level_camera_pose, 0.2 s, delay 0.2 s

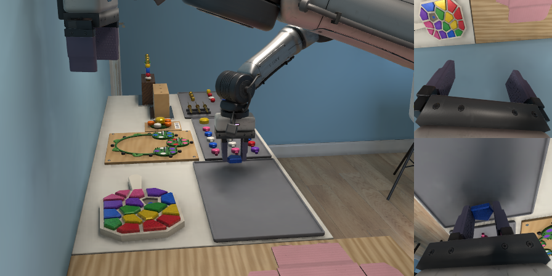R 67 454 1277, 0 100 0, -100 0 -7, 36. L -170 134 819, 0 100 0, -14 0 -99, 94. Base. Camera 1345, 0 31 95, 100 0 0
R517614569500600500400500493036 L458534455500600500486500401094 B500500500

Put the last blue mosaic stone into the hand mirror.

R500609550499600500407500537028 L457533455
